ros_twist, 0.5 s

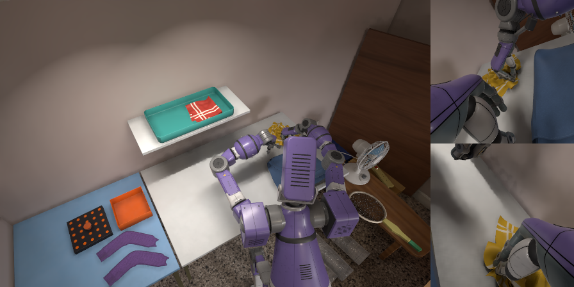R 723 -178 17, 3 5 -100, 51 86 5, 0, tips 13 41 124, 22 47 125, 2 50 125, -13 47 122. L 595 -35 113, 1 0 -100, -83 56 -1, 36, tips 15 -21 125, 21 -72 125, 4 -72 125, -12 -72 121. Base. Camera -418 371 1329, 67 -5 -74, -11 -99 -3

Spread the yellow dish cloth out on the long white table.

right_twist: {linear: {x: -0.016, y: -0.010, z: 0.105}, angular: {x: -0.02, y: 0.02, z: -0.12}}
right_gripper: {position: 0.000}
right_thumb: {thumb_x: 0.000, thumb_y: 0.000, thumb_z: 0.000}
right_index: {index_x: 0.000, index_y: 0.000, index_z: 0.000}
right_middle: {middle_x: 0.000, middle_y: 0.000, middle_z: 0.000}
right_ring: {ring_x: 0.000, ring_y: 0.000, ring_z: 0.000}
left_twist: {linear: {x: 0.000, y: 0.000, z: 0.000}, angular: {x: 0.00, y: 0.00, z: 0.00}}
left_gripper: {position: 0.036}
left_thumb: {thumb_x: 0.000, thumb_y: 0.000, thumb_z: 0.000}
left_index: {index_x: 0.000, index_y: 0.000, index_z: 0.000}
left_middle: {middle_x: 0.000, middle_y: 0.000, middle_z: 0.000}
left_ring: {ring_x: 0.000, ring_y: 0.000, ring_z: 0.000}
cmd_vel: {linear: {x: 0.000, y: 0.000}, angular: {z: 0.000}}
